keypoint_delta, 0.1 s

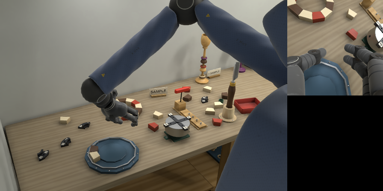R -83 790 1159, 33 79 51, 94 -22 -26, 41, tips 0 -33 176, 15 31 178, -15 32 178. Base. Camera 1717, 0 49 87, 100 0 0

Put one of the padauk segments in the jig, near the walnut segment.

R502495499497501501505499499t500498500i500502500m500501500
